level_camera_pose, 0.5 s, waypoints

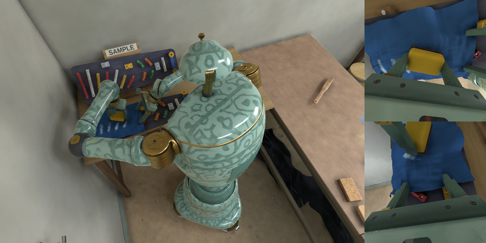R -281 1033 723, -64 73 -25, -31 5 95, 79. L -386 999 695, -9 100 0, 99 9 -11, 72. Base. Camera 1120, -4 84 54, 100 5 0
R430758431436573475469505595079 L404750424491600500599509489072 B500500500

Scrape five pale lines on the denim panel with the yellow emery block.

R430763431438575477469504595079 L411754427491600500598509483062
